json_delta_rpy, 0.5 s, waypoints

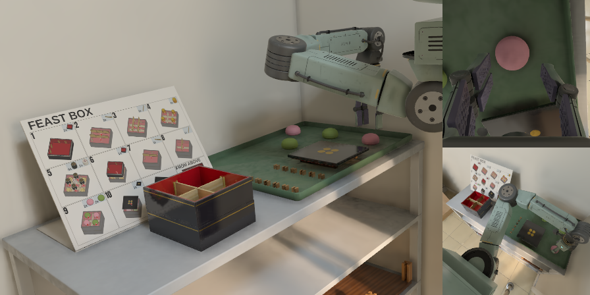R 544 -281 78, -1 1 -100, -95 30 1, 60. Base. Camera -222 1027 458, 71 -64 -28, -69 -72 -10

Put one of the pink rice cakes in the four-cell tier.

{"arm": {"position": {"x": 3.3, "y": -4.3, "z": -22.9}, "rotation": {"roll": -0.5, "pitch": -0.5, "yaw": -0.4}}}
